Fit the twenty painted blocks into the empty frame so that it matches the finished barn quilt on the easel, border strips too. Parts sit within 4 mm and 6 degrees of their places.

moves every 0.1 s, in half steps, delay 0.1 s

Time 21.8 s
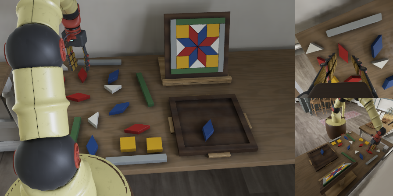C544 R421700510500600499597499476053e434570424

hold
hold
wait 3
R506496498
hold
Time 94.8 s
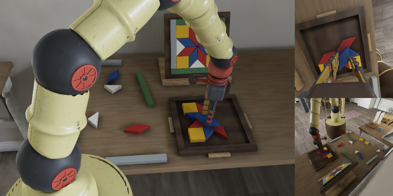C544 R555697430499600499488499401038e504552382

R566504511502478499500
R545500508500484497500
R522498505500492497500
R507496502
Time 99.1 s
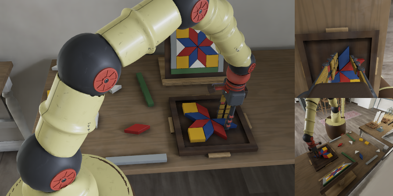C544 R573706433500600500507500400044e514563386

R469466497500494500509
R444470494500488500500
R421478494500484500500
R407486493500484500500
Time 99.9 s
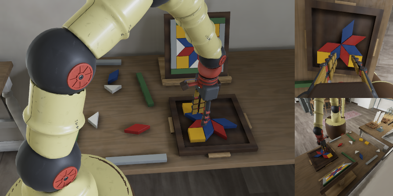C544 R546699432501600500524500403053e497549383

R396498492498482501500
R397498493500482500500
R397498493501482502500
R398498492500482503500
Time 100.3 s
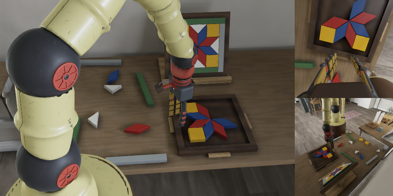C544 R524699431501600500537499407053e485544382

R398500492500482503500
R401502495500482503500
R408502494501482502500
R424502495501484502500
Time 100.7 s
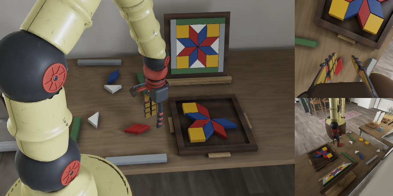C544 R505699430501600500548500412053e475540382

R442502495500486503500
R466500496500492503500
R483498498
hold
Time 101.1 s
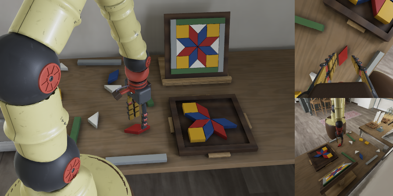C544 R490700429501600500558500418053e469539382

hold
hold
R500498497500498500500
hold
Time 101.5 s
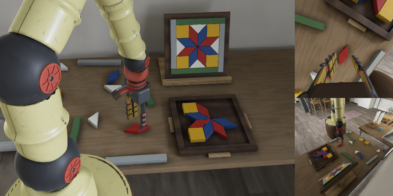C544 R489700429500600500558500418053e468539382

R499496498
hold
hold
R497514500
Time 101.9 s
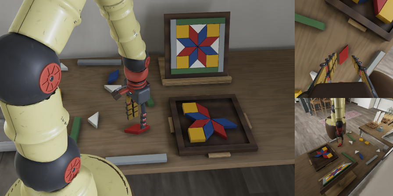C544 R489700429500600500559500419053e468539382

R496530501
R496538501
R497534500
R500522497
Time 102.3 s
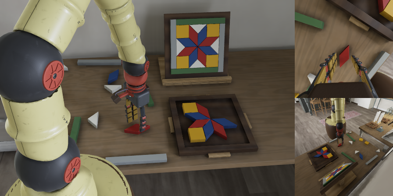C544 R488705429500600500559500419053e470543386

R499508496
R499500498
hold
hold
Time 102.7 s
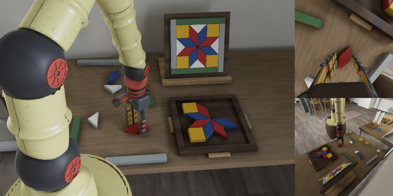C544 R488709429500600500559500419053e471545388

R499496498500500500479
hold
hold
hold
hold
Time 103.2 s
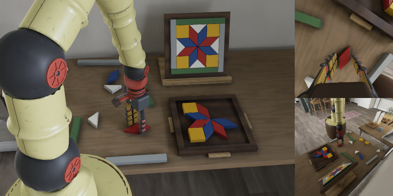C544 R488709429500600500559500419051e471545388

hold
hold
hold
R500494497
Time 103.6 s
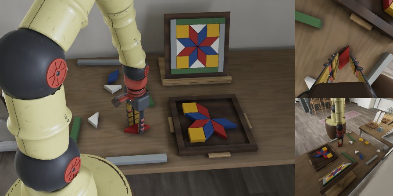C544 R488709429500600500559500419038e471545388

R500482497500500500493
R500466497
R502450499
R510446500
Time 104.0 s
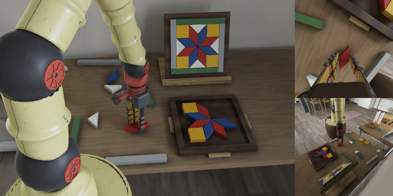C544 R488705429500600500559500419038e470543386

R532454505500498500500
R556468509500496500500
R581482514500494500504
R599492518500492500500
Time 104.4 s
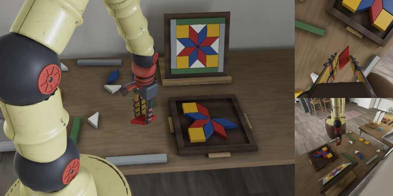C544 R497696431500600500560501420038e471538380

R608496519500492497500
R609496517500492497500
R608496516500492497500
R608496519500492497500
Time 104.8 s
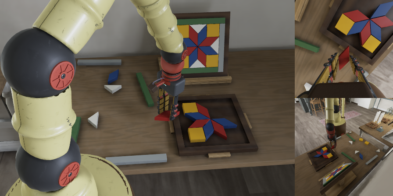C544 R520696435499600500565501424038e482542383

R608498519500490497500
R608498519500490497500
R606500517500492497500
R606502517500492497500
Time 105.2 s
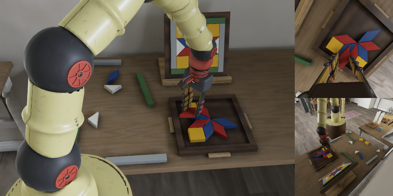C544 R544697439499600500570500429038e495549386

R603506517502492499500
R598506516503492497500
R580504513502494496500
R558502508500494497500
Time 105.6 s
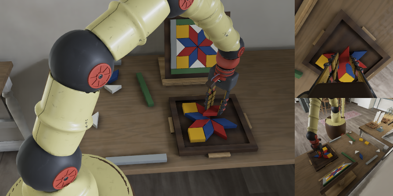C544 R566699443499600500574501433038e507558389

R532500505
R514498502
hold
hold
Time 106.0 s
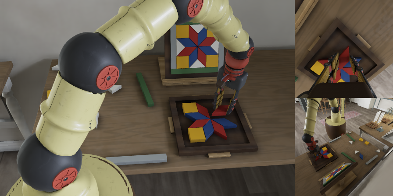C544 R573699445500600500576500434038e512563390

hold
hold
hold
hold
R499496498
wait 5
R497502497
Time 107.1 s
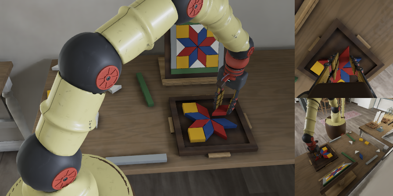C544 R573699445500600500575500434038e512563390

R499508496
R499520496
R499528498
R496524498
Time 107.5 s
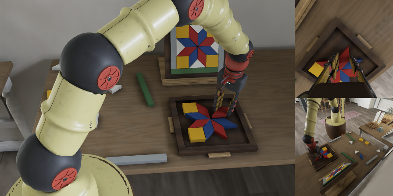C544 R573703444500600500575500434038e512565390

R497512497502500499500
R495504494
R494500492
R495498494
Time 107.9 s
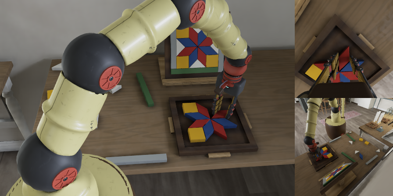C544 R573706444500600500575500434038e513567391

R497498497500500500510
R497498497500500500506
hold
hold
hold
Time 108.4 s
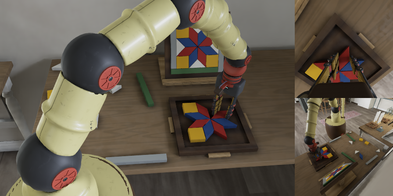C544 R572707444500600500575500434038e513566391

hold
hold
hold
R499486498
R496476501
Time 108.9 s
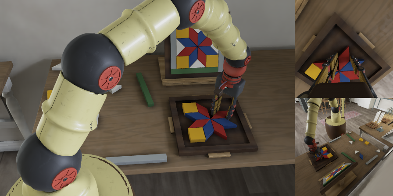C544 R572707443500600500575500434044e513566391

R487466506
R473464511500502500509
R450470525
R429478537
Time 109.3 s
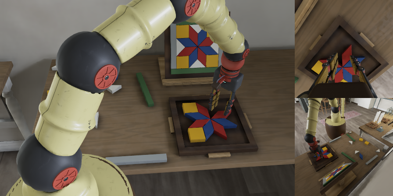C544 R568700446500600501575500434044e510563390

R416488545500502500500
R411492549
R408496548500502500500
R408496548501504502500
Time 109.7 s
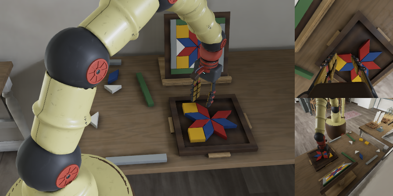C544 R550699456501600500574500433053e501559395

R408496548
R408496548500502503500
R408496548498502501500
R408496548500502500500
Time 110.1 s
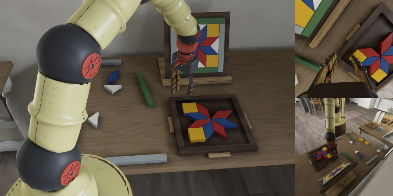C544 R531699467500600500573500431053e491557400

R408496548501502502500
R408496548501502502500
R408496548501502502500
R408496548501502502500
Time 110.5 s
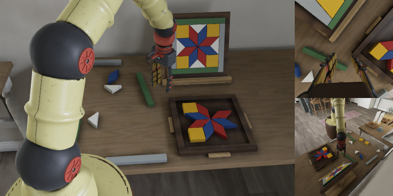C544 R511699478501600500571499430053e481557406

R408496548501504502500
R408496548
R408496548501502502500
R408496548501502502500
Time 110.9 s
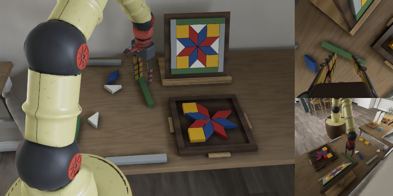C544 R491699489500600500570500428053e471559412

R409498550
R409500550500502500500
R412502548500504500500
R417504544
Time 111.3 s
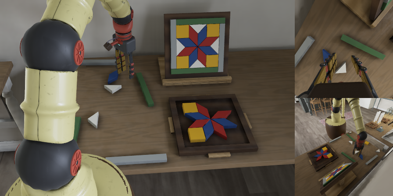C544 R472699500501600499569499427053e461562418

R432502534
R450500525501502502500
R470498514
R487496506
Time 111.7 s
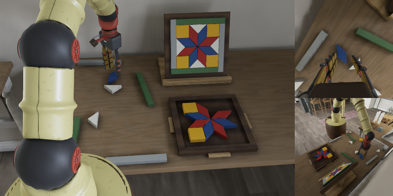C544 R458700507501600499567499426053e453567423

R497496500
hold
hold
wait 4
R503498497
